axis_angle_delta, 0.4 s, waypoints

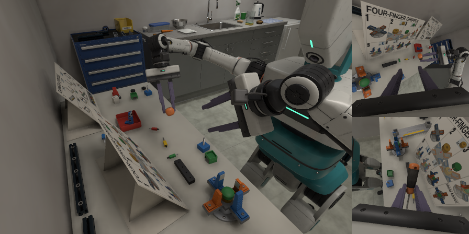R 427 -326 212, 10 45 -89, 93 -35 -7, 27. L 425 -75 321, 9 -75 -65, -12 -66 74, 55. Base. Camera 726 263 636, -40 -71 -57, -86 50 -2

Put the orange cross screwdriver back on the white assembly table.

right position: -1.0 -13.7 -2.5; rotation: -0.37 0.39 -0.84 27.1; gripper: 0.0
left position: 0.0 -0.1 0.0; rotation: 0.62 0.62 -0.47 0.1
base: 0.0 0.0 0.0
